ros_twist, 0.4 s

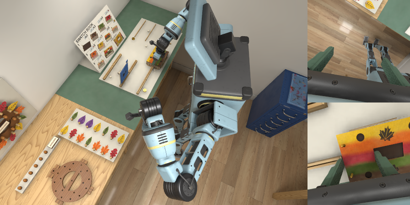R 335 -366 859, 20 -6 -98, -28 -96 0, 70. L 282 320 1229, 0 0 -100, 0 -100 0, 110. Base. Camera 260 647 2120, 2 -46 -89, -98 -16 6

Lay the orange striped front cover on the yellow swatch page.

right_twist: {linear: {x: -0.002, y: 0.004, z: -0.001}, angular: {x: 0.01, y: 0.01, z: 0.00}}
right_gripper: {position: 0.085}
left_twist: {linear: {x: 0.000, y: 0.000, z: 0.000}, angular: {x: 0.00, y: 0.00, z: 0.00}}
left_gripper: {position: 0.110}
cmd_vel: {linear: {x: 0.000, y: 0.000}, angular: {z: 0.000}}
